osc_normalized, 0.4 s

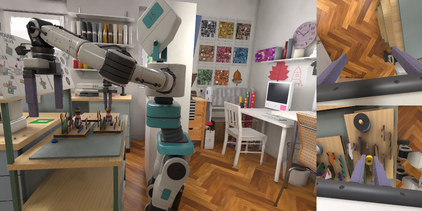R 443 -264 163, 0 0 -100, -99 11 0, 21. L 455 420 288, 0 0 -100, 0 -100 0, 128. Base. Camera 79 1011 416, -1 -99 -17, -100 0 4

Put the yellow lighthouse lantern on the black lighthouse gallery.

[0.108, -0.485, 0.120, 0.000, 0.000, 0.000, 1.00, 0.000, 0.000, 0.000, 0.000, 0.000, 0.000, -1.00, 0.000, 0.000, 0.000]
